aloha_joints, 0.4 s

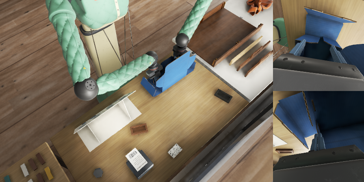R joints 71 19 -115 113 38 -76 109, 562 80 80, 36 1 -93, -2 100 0, 0. L joints 72 63 -115 124 55 -62 -17, 516 317 91, 3 0 -100, 100 3 3, 84. Torso joints 902. Base. Camera 1163 -440 1333, -43 25 -87, 57 82 -5
[1.261, 1.104, -2.007, 2.156, 0.961, -1.077, -0.297, 0.76, 1.234, 0.324, -2.009, 1.966, 0.660, -1.324, 1.898, 0.00, 0.902, 0.000, 0.000, 0.000]

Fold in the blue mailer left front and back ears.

[1.281, 1.074, -2.017, 2.104, 1.031, -1.062, -0.338, 0.76, 1.248, 0.352, -1.986, 2.002, 0.704, -1.302, 1.873, 0.06, 0.901, 0.000, 0.000, 0.000]
